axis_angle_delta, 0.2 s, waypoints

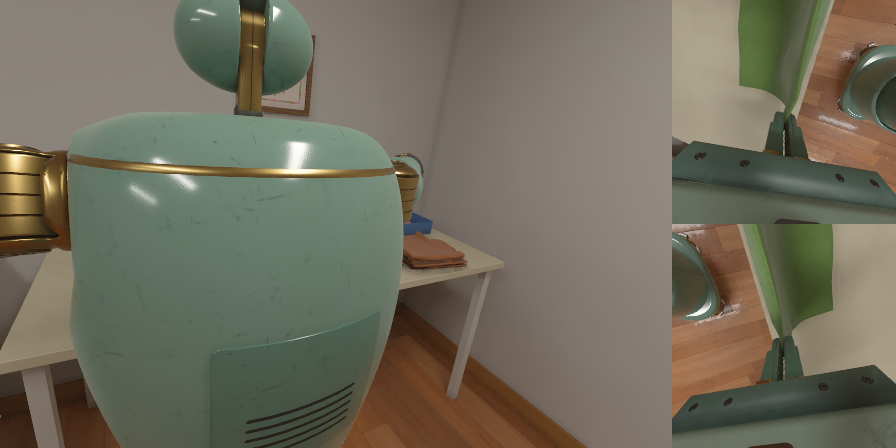R 420 -212 157, 27 0 -96, 96 0 27, 4. L 425 42 158, 29 -1 -96, -96 1 -29, 5. Base. Camera -394 134 564, 80 -51 -31, -50 -86 11

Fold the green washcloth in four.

right position: -2.2 0.0 0.1; rotation: -0.09 -1.00 -0.02 1.9; gripper: 0.0
left position: -2.3 0.1 0.0; rotation: 0.16 -0.98 0.06 1.7; gripper: 0.0
base: 0.0 0.0 0.0
